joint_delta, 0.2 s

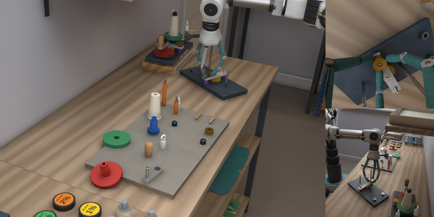R joints 35 85 -29 82 -108 91 -80, 438 -663 61, -3 -23 -97, -28 -93 23, 27, tips 0 -20 200, 17 10 199, -18 10 199. Torso joints 317. Base. Camera 449 929 746, 8 -88 -47, -99 -12 6

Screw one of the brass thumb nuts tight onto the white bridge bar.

R502501495499502497296496t500501500i499499500m502499500 B500500500
